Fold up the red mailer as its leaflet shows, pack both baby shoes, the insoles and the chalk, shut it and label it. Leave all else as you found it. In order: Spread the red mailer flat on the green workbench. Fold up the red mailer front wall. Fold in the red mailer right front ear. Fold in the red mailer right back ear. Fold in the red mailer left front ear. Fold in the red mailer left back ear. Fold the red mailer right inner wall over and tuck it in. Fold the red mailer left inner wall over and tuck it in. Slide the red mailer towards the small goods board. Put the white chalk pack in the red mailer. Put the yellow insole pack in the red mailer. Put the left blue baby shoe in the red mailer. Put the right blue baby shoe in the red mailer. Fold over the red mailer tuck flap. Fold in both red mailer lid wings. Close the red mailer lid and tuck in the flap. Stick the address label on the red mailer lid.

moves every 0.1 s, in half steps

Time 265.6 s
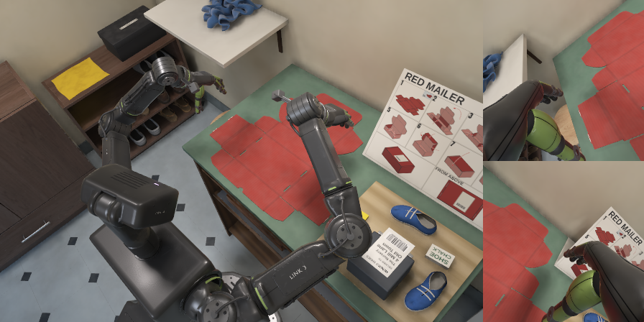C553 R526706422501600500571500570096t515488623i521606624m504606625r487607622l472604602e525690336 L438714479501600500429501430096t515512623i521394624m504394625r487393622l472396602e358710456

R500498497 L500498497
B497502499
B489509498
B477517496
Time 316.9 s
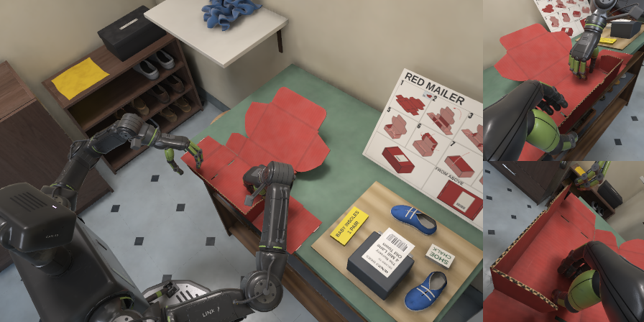C553 R470753406501600500431501572027t514525624i521567625m504568625r488568621l472571610e474724320 L417733425524589461406511469044t515480624i521423626m504420625r488421622l473420609e319733450

Rt502504500i500502500 L460502493485468502500t500502500i500501500m500501500
L460504493485468502500t500494499i500505499m500502499r500504500l500503500
Rt502505500 L462504495485466502500t499502501i500501500m500505500
L462504495484466499500t500494500i500504500m500502500r500503500l500502500
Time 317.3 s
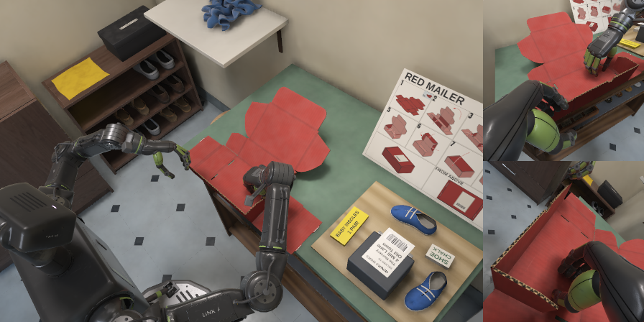C553 R470753406501600500431501572027t514526624i521568625m504568625r488568621l472571610e474724320 L409734424532585458415506448039t515478624i521427625m504422625r488424622l473423609e306730448

L470520497484470496500t500502501i500500501
L482542502484474494500m500503500l500501500
Ri500501501 L497556506487482491500i500499500
L513560512494490489500
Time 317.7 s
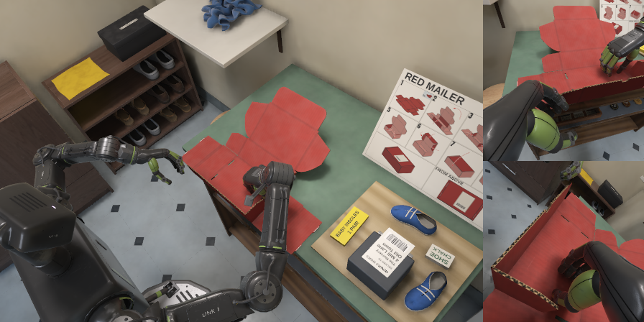C553 R470753406502600500431501572026t514526624i521568625m504568625r488568621l472571610e474724320 L404741424546577456429502430038t515479625i521427626m504426625r488427622l473424609e293728443

Rt503504500 L526542521500492494500
L535514527504490501500i500499500r500499500
L542496525509488511500m500499500
L545490519512486516500t500502500i500498500m500498500r500498500l500499500
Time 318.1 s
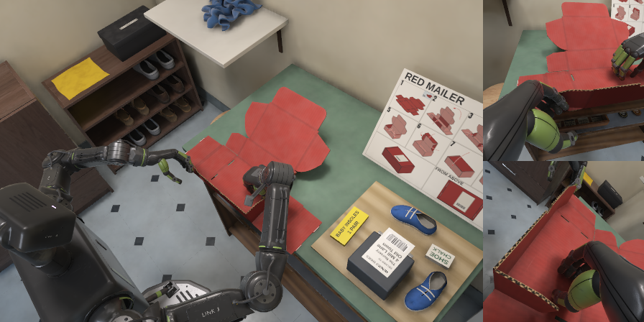C553 R470753406501600500431501572026t514526625i521567625m504568625r488568621l472571610e474724320 L411746429549579462435504424037t515480625i521427626m504427625r488426622l473424609e301736444

Rt503505499 L547488511516486520500
L548486501520484526500i500497500l500498500
L548484489518484527500t500502500i500496500m500499500r500499500l500498500
L547484481517484529500i500495500m500499500r500499500l500498500
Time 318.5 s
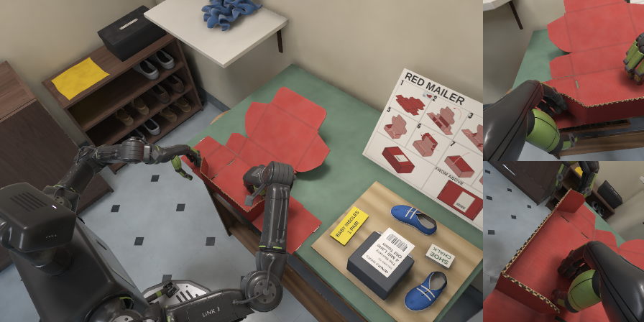C553 R470753406501600500431501572027t514526624i521567625m504568625r488568621l472571610e474724320 L420744430537590477444502417041t515481625i521426625m504425625r488425622l473422609e327739448

Rt504506500 L544484473516486530500t500502500i500495500m500498500r500498500l500498500e632460504
L542484468514488529500t500499500i501498500m500501500r500501500l500501500e615442502
L537486469514500526500i501500500e592436497
L533492470511516526500t500497500r500502500e561446499
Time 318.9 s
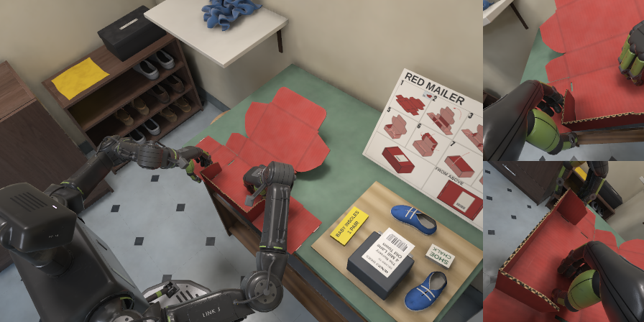C553 R470753406501600500431501572026t515527625i521568626m504568625r488568621l472571610e474724320 L429741424518598489449500414043t515482625i521422625m504425625r488424622l473422609e352729448

L524496476508524521500t500496500i500505500m500503500r500503500l500503500e540448498
Rt504505499 L518498481506526517500t500494499i500503500m500501500r500504500l500504500e519454503
L511502485505524513500t501485497i500507499m500503499e507462504
Ri499501500 L509502490506520508500t502477494i500510498m500505499e500466506
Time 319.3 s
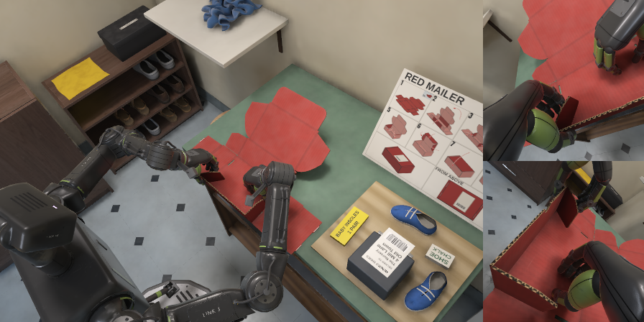C553 R470753406501600500431501572026t515527625i521568626m504568625r488568621l472571610e474724320 L432741420504600493436497423036t515477624i521425625m504427625r488428622l472426609e358718449

L507502493506518505500t502480494i500511498e499476504
Rt504505499 L505500494504518504500t501493498i500506499m500501500e503488500
L507500495503516503500t501499500i500507499m500504500r500506500l500506500e499496501
L508500497503514503500t501497500i500506499m500505500
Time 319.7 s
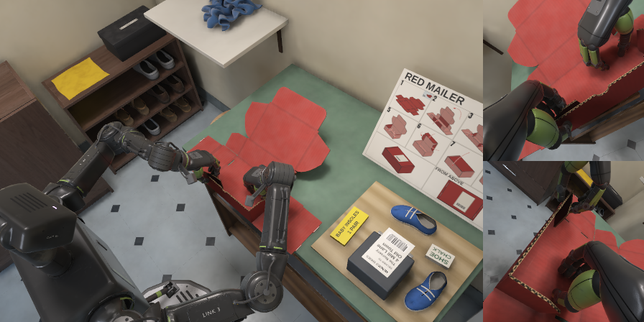C553 R470753406501600500431501572026t515526624i521568625m504568625r488568621l472571610e474724320 L433742418499600497425497433015t515463621i521434624m505431624r488430622l472428609e358715449

L508502497501514501500t501498500i500504500m500504500l500505500
Ri500501500 L507502498500512500500t501494499i500502500m500503500r500504500l500504500
L504502501500508500500t502491498i500503500m500503500
L501500501t502487496i500505499m500504499
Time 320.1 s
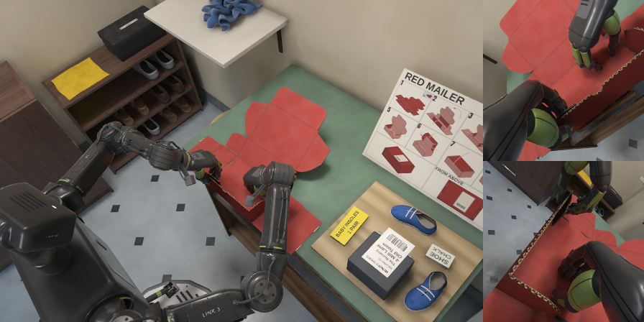C553 R470753406501600500431501572026t515526624i521568625m504568625r488568621l472571610e474724320 L435742418497600498420497440012t515464622i521438624m505437624r488436622l472434609e358715449

L488500513496498496500t503484494i500506498l500501500
Ri500500501 L470498530490496491500i500504498
Rt504504500 L458496534490496488500t500496498i500502499m500499500
Ri501498500 L456494530491494489500t497506502i500501500
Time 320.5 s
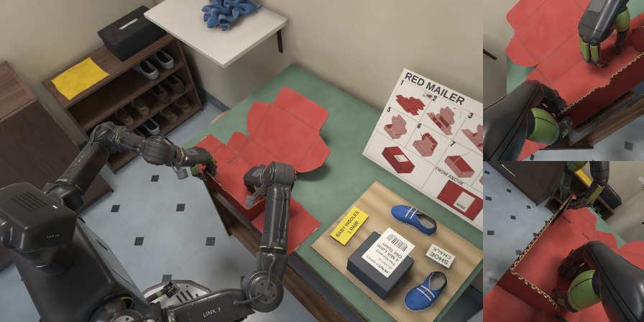C553 R471753406501600501431500572026t515527624i521569625m504568625r488568621l472571610e474724320 L431742421502600494420498440003t519457620i521438624m505439623r488437622l472435609e348717452

L461492524490492491500t496509502i500499500m500496501r500497500l500497500
Rt503503500 L468490517490492491500t498505502i500501500m500499501r500499500l500499500
Ri500498500 L472478513491490489500t499503501i500499500m500498501r500498500l500497500
L476462511491490489500t500502500i500498500m500498500r500498500
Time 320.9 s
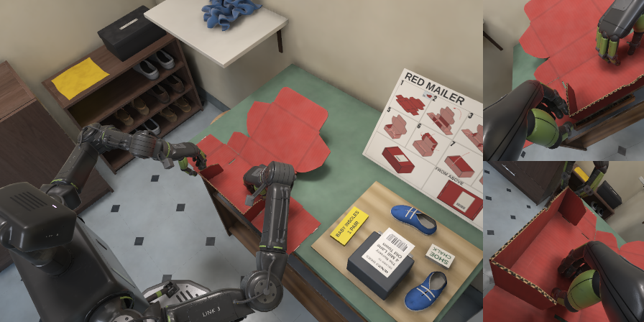C553 R470753406501600501431500572026t516527624i521568625m504568625r488568621l472571610e474724320 L423739426512598486425500434012t515464622i521438624m505437624r488436622l472433609e336718454

L485458522490492491500t500507501i500495501m500495500r500494500l500494500
Rt503503500 L499464540488494489500t500509501i500495501m500495500
L517480562488496486500t500509502i500495501m500496501
Rt503502500 L533500582489496485500
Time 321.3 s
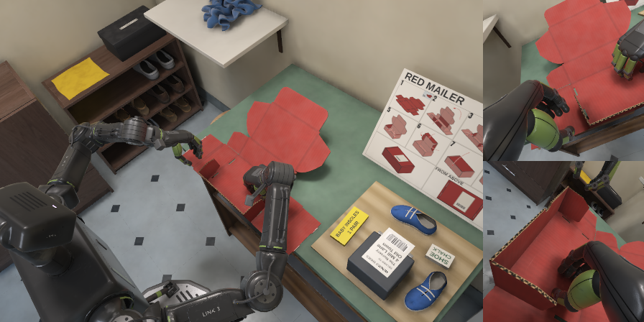C553 R470753406501600501431500572026t515527624i521568626m504568625r488568621l472571610e474724320 L423731435522595479428501431025t515473624i521433625m505431625r488430622l472428609e329717454

L541514592491498483500t500503501e480514498
Ri501498500 L544516591492498482500t500502500i500499500
Rt502502500 L548516590495500479500
L553520587496502475500
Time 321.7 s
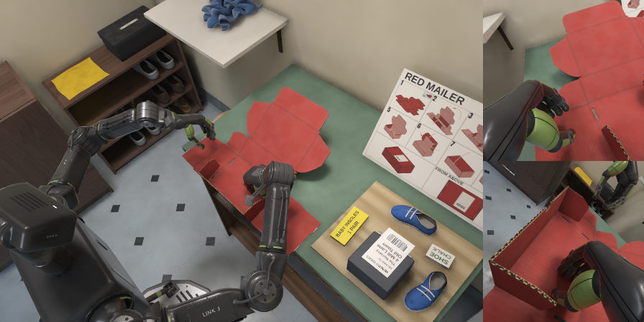C553 R470753406501600501431500572026t516527624i521567626m504568625r488568621l472571610e474724321 L432735455534590473429506430030t515476624i521431625m504431625r488430622l472427609e327721454

L556524581497504473500
L559526578497504470500
Ri500498499 L556530570500504467500
L549536559504504466500
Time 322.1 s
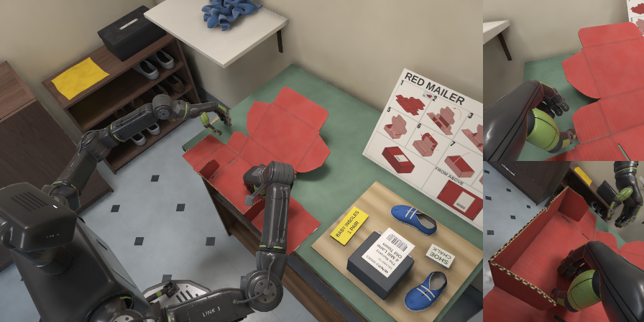C553 R470753406501600501431500572026t516526624i521567626m504568625r488568621l472571610e474724321 L445740472551580469429520433031t515476624i521431625m504431625r488430622l472427609e332729452

L538542529507504469500
Ri500501500 L525548499510502474500
L514534488508500483500
Rt501501501 L505512491504500493500
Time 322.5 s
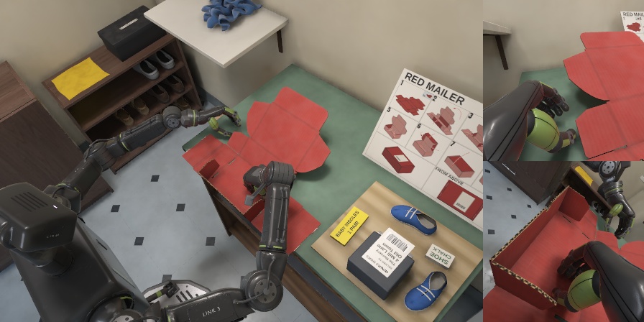C553 R470753406502600500431501572024t515527624i521566625m504568625r488568621l472571610e474724321 L451748476564572472432535435031t515476624i521431625m504431625r488430622l472427609e333738449

Ri500501501 L503500494
Rt501500501
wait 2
Ri499502500
Rt502499500
L501500499
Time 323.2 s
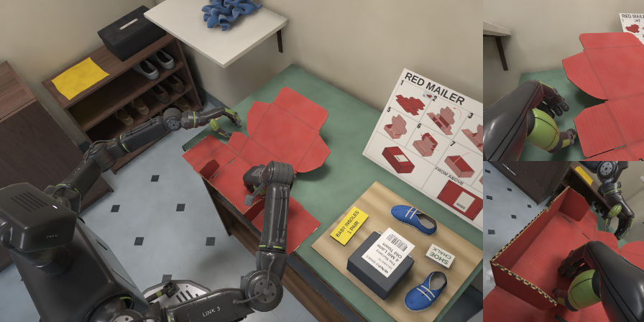C553 R470753406501600500431501572025t515527624i521567625m504568625r488568621l472571610e474724321 L452749475565571473433537436031t515476624i521431625m504431625r488430622l472427609e333738449

Ri500502500
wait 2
Rt502499501 L513498482497502497500
L521498468494502497500e511500499
Ri501502501 L507490466492502500500
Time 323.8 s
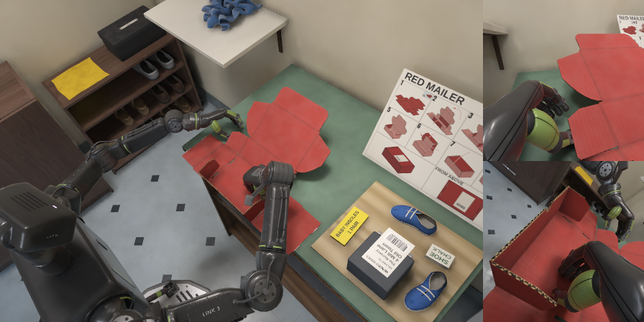C553 R470753406501600500431501572025t515527624i521567625m504567625r488568621l472571610e474724321 L454749472566569471433537436030t513476624i521431625m504431625r488430622l472427609e334739448

Rt502499501 L486480465489502503500t502500500i500499500r500501500l500501500
L478480459492498503500t504496500i500501500m500501500
L477480457494494503500t503501501i500499501m499500500r500502500l500502500
Rt501499500 L480480457497490503500t502496500i500502500m500501500
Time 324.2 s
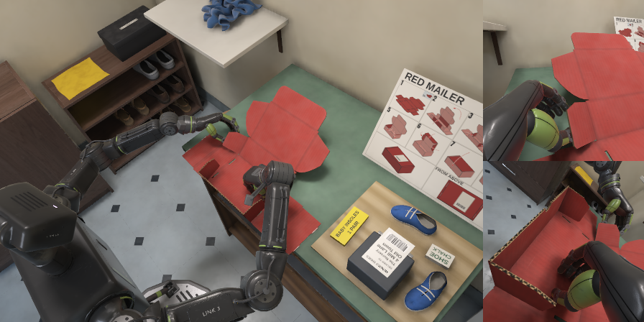C553 R470753406501600500431501572026t516527625i521567625m504568625r488568621l472571610e474724321 L450745464565569467433531433027t514473624i521431625m504431625r488431622l472428609e329737449

L484482455503488503500t502489498i500506499m500504499r500503500l500503500
L495484452510486504500t502480494i499511497m500507498
L508482453514484505500t502482494i499510497m500507498r500503500l500504500
Ri500502501 L521482454520486505500t502484494i500509498m500506499
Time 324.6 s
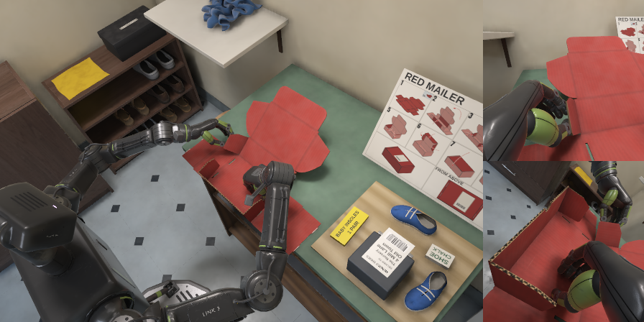C553 R470753406501600500431500572026t515526624i521567625m504568625r488568621l472571610e474724321 L448742455566572479440534428003t516456620i520440623m504437624r488434622l472432609e329740448

L529486456523490505500t502488495i500508498m500505499r500503500l500503500
L536490460524494506500t501492497i500507498m500504499
Rt501499501 L542496468527498509500t500497500i500506499m500503500r500502500l501502500
L546502474530502509500t499518507i500496503m500496503
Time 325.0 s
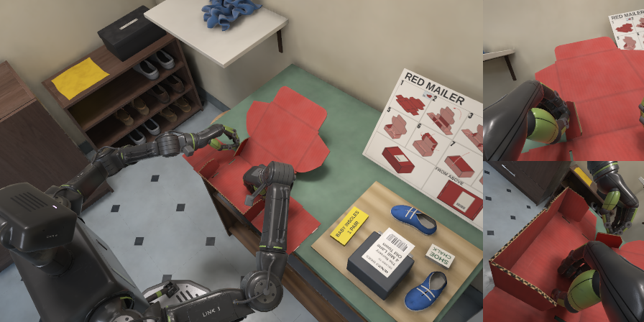C553 R470753406501600501431500572026t515526624i521567626m504568625r488568621l472571610e474724321 L455740448563577496442544432000t516451618i521442623m504443623r488437622l472435609e340742446

L544512478530502509500t499517506i500494502r500501500
Ri500503500 L543520482529498507500i500496501
L538524488527494506500m500499500e543506482
L524516492517494505500
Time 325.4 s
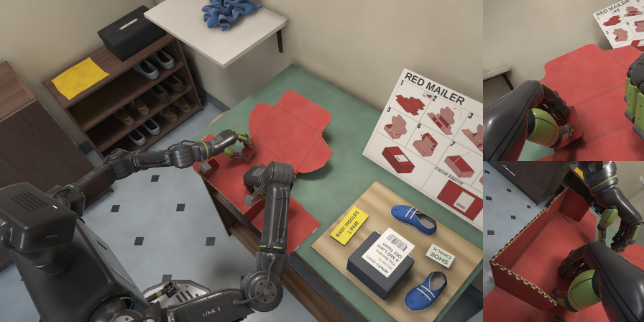C553 R470753406501600500431500572026t515527624i521568625m504568625r488568621l472571610e474724321 L464744444559580514440555442014t515467624i521438625m504438626r488437622l473436609e351744443

Rt501498501 L504502498504498501500t500503501i500498501m500498500r500498500l500498500
Ri501501501 L486484509492498500500t500503500i500498500m500498500
L474470520482496502500t500506500i500497500m500496500r500496500l500496500
L471468525479496502500t500505500
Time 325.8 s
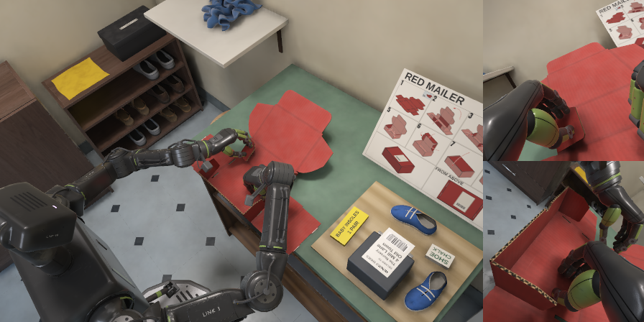C553 R470753406501600500431501572025t515527625i521568626m504568625r488568621l472571610e474724321 L462741446557581512441551438020t515471624i521436625m504436625r488435622l473433609e350742444

L472474528480498507500t500507500i500496500m500496500r500496500l500496500
L472478531483500509500t500503500
Rt500498500 L472482531488500510500t500503500i500495500m500496500r500496500l500496500
L472482531488502513500
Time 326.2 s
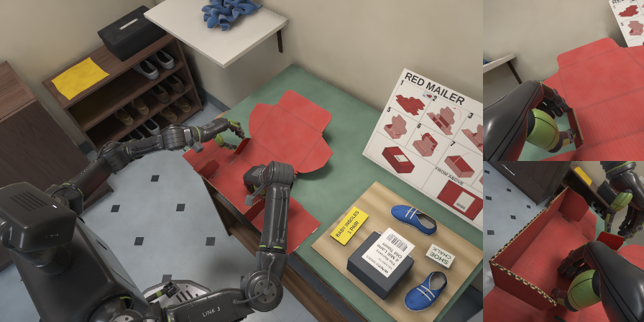C553 R470753406501600500431500572026t515527625i521567626m504568625r488568621l472571610e474724321 L456737452552585502439539432029t515476624i521432625m504432625r488431622l473429609e346737447

Rt500497500i500502500 L470478527487504518500t500503500i500496500m500496500r500496500l500496500
L467472518485508519500
Rt500498501 L468468509485510519500
L480478504491506513500e496470510
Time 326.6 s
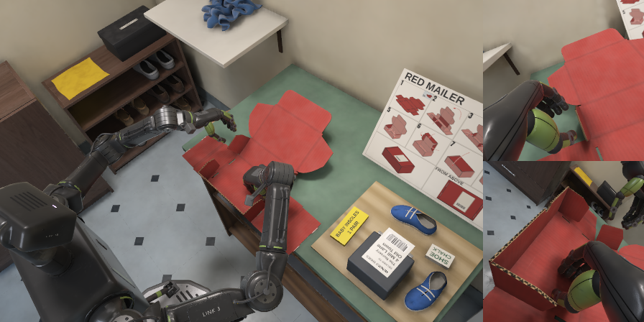C553 R470753406501600501431500572026t515526624i521567625m504568625r488568621l472571610e474724320 L448732456540591490431523432036t515479624i521428625m504428625r488427622l473425609e344729450

hold
Rt500498501i501502500
hold
L501498499501504501500
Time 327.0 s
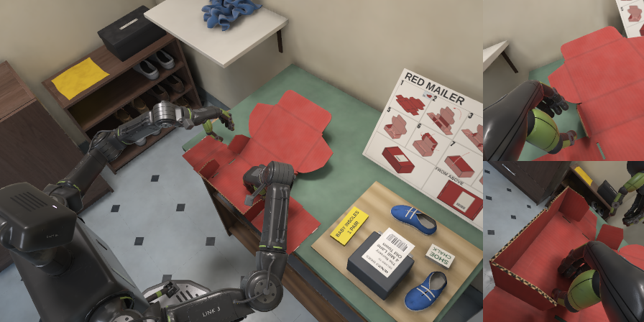C553 R470753406501600500431501572026t515527624i521568625m504568625r488568621l472571610e474724321 L448731456538592489430521432036t515479624i521428625m504428625r488427622l473425609e344727451

L501492496506514503500
R501520496 L503486494510526501500
L504488496511532502500
Ri500500501 L505492494513534504500
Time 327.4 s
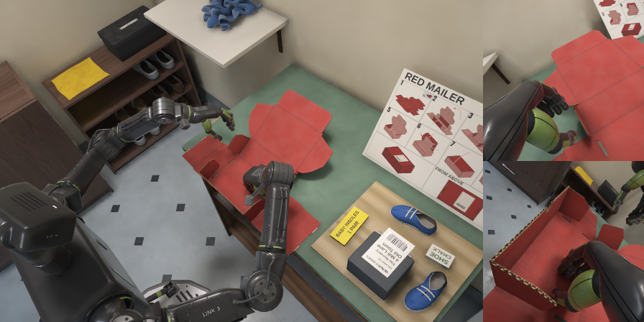C553 R470753406501600500431501572026t515527624i522568625m504568625r488568621l472571610e474724321 L448729456534593488419523446036t515479624i521428625m504428625r488427622l473425609e344725451

L505496491513536504500
Rt501497501 L504498493511536502500t500499500r500501500
R501520496i499500500 L504496493511534502500
L504496493513534504500
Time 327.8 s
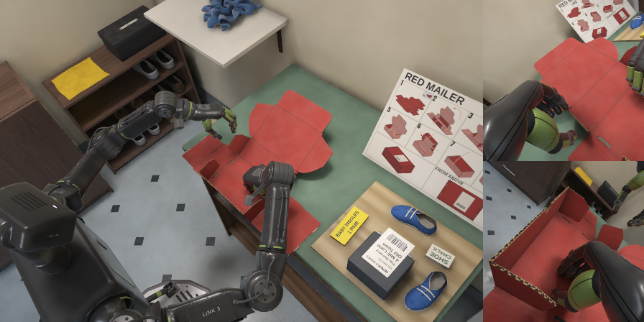C553 R470753406501600500431500572026t515526624i521567626m504568625r488568621l472571610e474724321 L448729455530595489408525469036t515478624i521428625m504428625r488427622l473425609e345724451

L504496493514536502500
R501520496 L504498493514536502500t500499500l500501500
Rt501497501 L504498493513534504500i500501500m500501500
L504496493511534502500
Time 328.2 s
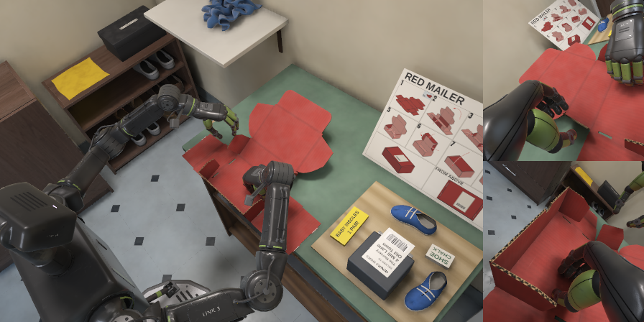C553 R470753406501600500431501572026t515526624i521567625m504568625r488568621l472571610e474724321 L449729453524597492403524500034t515477624i521428625m504428625r488428622l473426609e348723451

L504496493511534502500
L504498493513534504500r500501500
L504498493513536504500
L504496493513536504500
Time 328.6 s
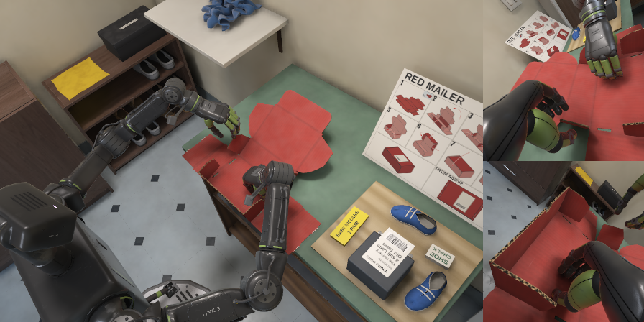C553 R470753406501600500431501572026t515526624i521567625m504568625r488568621l472571610e474724321 L450728452520598495406520528033t515477624i521429625m504429625r488429622l473426609e354720450

L504496493513534504500
L504498493513534504500l500501500
L502500491513534504500i500501500m500501500
Rt502497501i500500501 L502498491513534504500i500499500
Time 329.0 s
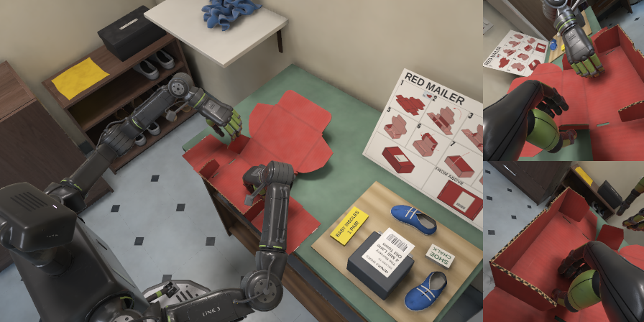C553 R470753406501600500431501572026t515526624i521567625m504568625r488568621l472571610e474724321 L450728450517599500417514554033t515477624i521429625m504429625r488429622l473427609e360717448

L503500494513534504500t500495499i500502500m500501500
L504500493514536502500t500499500i500499500r500501500
Ri501501500 L502502491514536502500t500496500i500502500m500501500
L502506491513534504500t500501500i501500500r500501500l500502500
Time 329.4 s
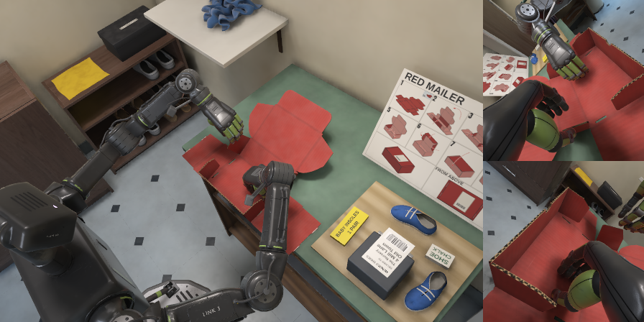C553 R470753406501600500431500572026t515526625i521567626m504568625r488568621l472571610e474724321 L451729449515599506434506575030t515475624i521429625m504430625r488430622l473427609e367713445

L503522494511526502500t500496500i500503500m500502500
Ri500501500 L503540494508518500500t500501500r500502500l500502500e501510499
L498554496506510497500t500496500
L499558499503504497500t500501500
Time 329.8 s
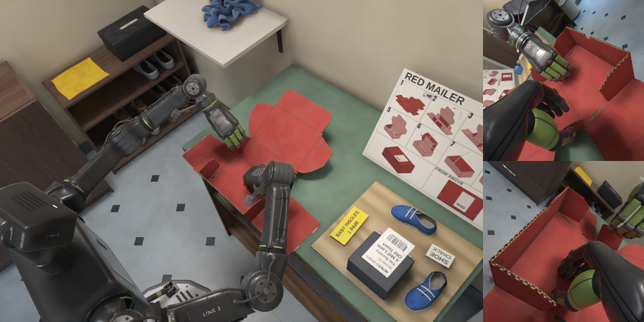C553 R470753406501600500431500572026t515526625i521568626m504568625r488568621l472571610e474724321 L451735448516598510446500584027t515473624i521432625m504432625r488431622l473429609e368715444

L499538499
Ri500501500 L500510500501500499500
hold
Lr500503500l500503500
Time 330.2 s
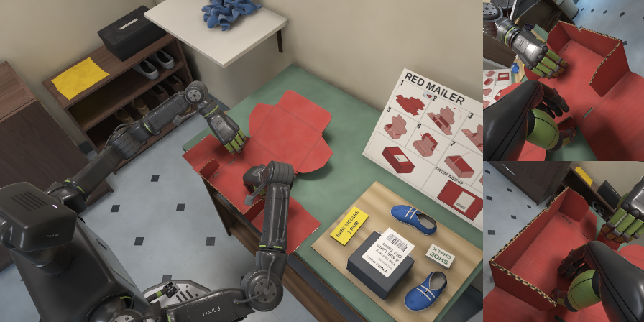C553 R470753406501600500431501572026t515526625i521568625m504568625r488568621l472571610e474724321 L451742449518598511447500585027t515474624i521432625m504432625r488432622l473429609e366718445

L500500497t500495499i500502499m500501499
Lt500498500i500503500m500503500
Lt501494499i500503500m500502500
Rt501497500i499500500 Lt501488497i500506499m500503499
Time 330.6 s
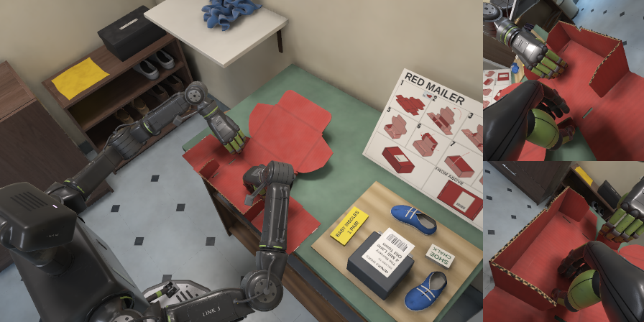C553 R470753406501600500431501572026t515527624i521568625m504568625r488568621l472571610e474724321 L451742448518598511447500585020t515469624i521435625m504434625r488435622l473432609e366718445

Lt500499500i500501500m500501500
Lt500496499i500502499m500502499r500502500l500503500
Lt501493498i500504499m500503500
Lt501486496i500507498m500505499
